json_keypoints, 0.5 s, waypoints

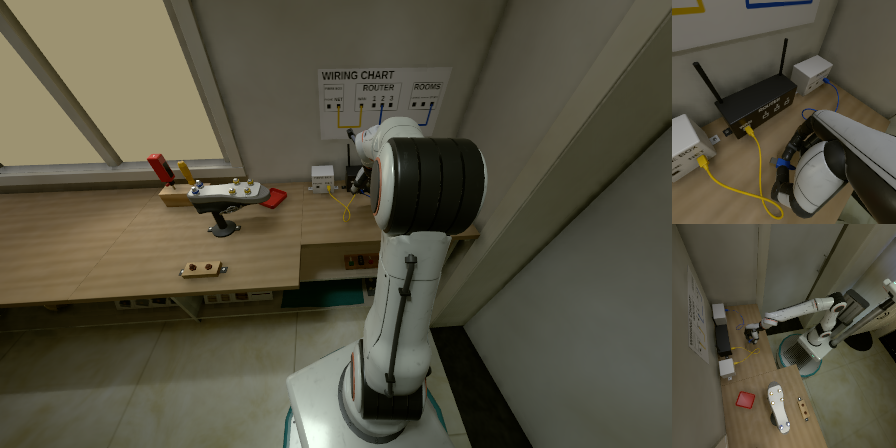R 623 -268 882, 32 31 -89, 11 -95 -29, 0, tips 25 51 154, 26 82 156, 9 64 88, -15 61 79, -31 60 72. Base. Camera 15 121 1424, 64 -30 -71, -42 -91 0
{"arm": {"points": [585.3, -305.7, 989.1, 622.3, -258.2, 884.8, 624.6, -277.6, 878.8], "thumb": [25.1, 51.3, 154.1], "index": [25.6, 81.9, 156.4], "middle": [9.2, 64.1, 88.3], "ring": [-14.7, 61.1, 79.1], "little": [-31.4, 59.6, 71.8]}, "base": [0.0, 0.0, 0.000]}

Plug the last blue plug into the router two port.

{"arm": {"points": [576.1, -346.0, 959.5, 630.3, -356.2, 852.4, 622.7, -375.2, 852.4], "thumb": [27.2, 69.2, 145.1], "index": [28.9, 64.9, 146.3], "middle": [9.2, 63.5, 88.5], "ring": [-15.1, 61.6, 78.7], "little": [-30.6, 59.2, 71.6]}, "base": [0.2, -0.2, 0.000]}
